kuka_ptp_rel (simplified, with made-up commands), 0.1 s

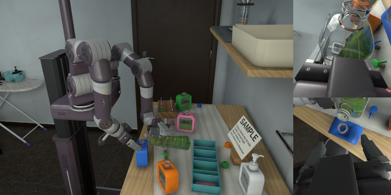R joints 43 15 57 117 -83 -39 -3, 290 -216 137, 39 49 -78, 66 -74 -13, 94. L joints -35 60 40 81 -22 -86 -80, 441 -186 140, 53 -84 -9, -20 -2 -98, 72. Torso joints 843. Base. Camera 518 -1069 742, -16 90 -40, 99 17 -3

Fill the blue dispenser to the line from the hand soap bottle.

R: PTP_REL {A1 5.29, A2 1.52, A3 3.26, A4 -2.17, A5 -0.15, A6 -4.37, A7 -5.01}
L: PTP_REL {A1 0.02, A2 0.03, A3 -0.03, A4 -0.04, A5 -0.03, A6 0.05, A7 0.03}
L: GRIP(63.3)
